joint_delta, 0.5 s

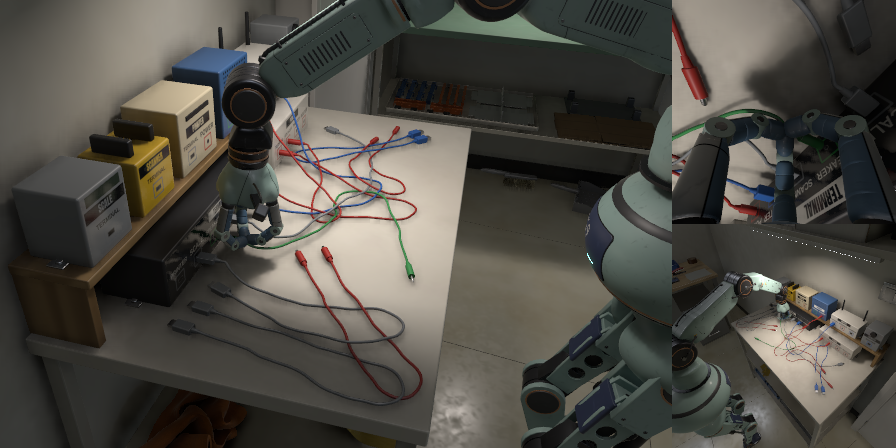R joints -16 63 57 -3 51 15, 640 188 22, 6 0 -100, 100 6 6, 0, tips 0 -6 132, 9 3 132, -3 3 133. Torso joints 307. Base. Camera 324 915 565, 19 -82 -54, -97 -25 4

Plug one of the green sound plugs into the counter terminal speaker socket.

R503527441502533496529t500523478i471485466m528483462 B500500500
